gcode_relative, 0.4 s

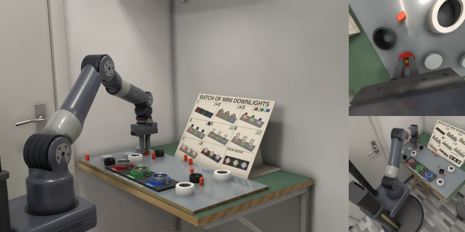R 626 119 29, 0 0 -100, -97 26 0, 14. Base. Camera -649 -1051 453, 78 61 -16, 61 -79 -3

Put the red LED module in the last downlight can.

G91 G1 X-0.3 Y-0.1 Z0.9 A0.0 B0.0 C0.0 S0.2
